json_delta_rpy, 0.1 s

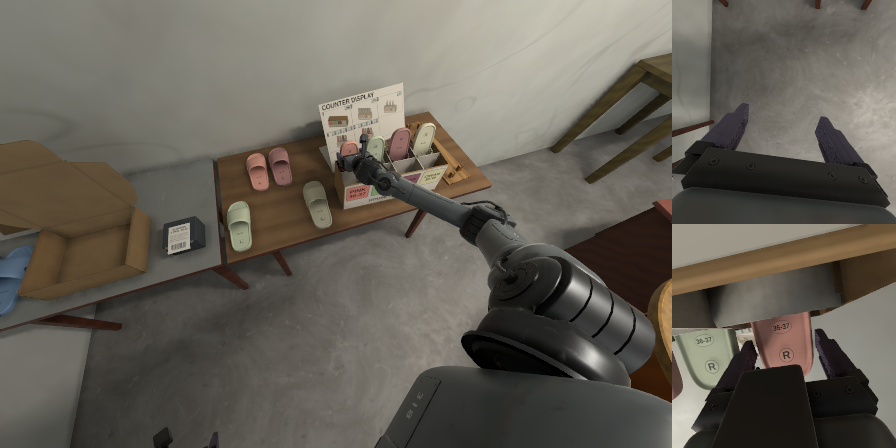R 616 -601 949, 75 -49 -44, 55 84 0, 84. L 326 328 867, 35 14 -93, -48 -82 -30, 94. Base. Head -49 60. Camera 204 -50 1586, 33 -37 -87, -75 -66 0

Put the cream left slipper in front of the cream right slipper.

{"right": {"position": {"x": -9.5, "y": 6.9, "z": 7.3}, "rotation": {"roll": 0.7, "pitch": -0.4, "yaw": -0.5}}}
